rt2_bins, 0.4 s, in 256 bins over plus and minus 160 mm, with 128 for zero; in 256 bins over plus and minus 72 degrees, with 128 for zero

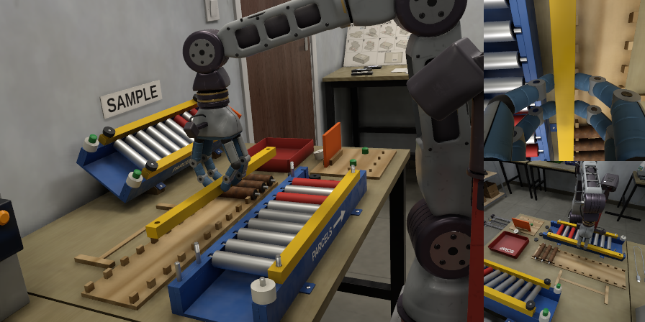R 688 132 116, 0 1 -100, 100 -1 0, 15, tips 18 -15 146, 18 16 146, -18 16 146, -18 -15 146. Camera 205 887 434, 48 -83 -30, -88 -47 -10

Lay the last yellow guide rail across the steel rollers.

0 91 121 124 127 128 129 253 128 128 128 128 128 128 128 128 128 128 128 128
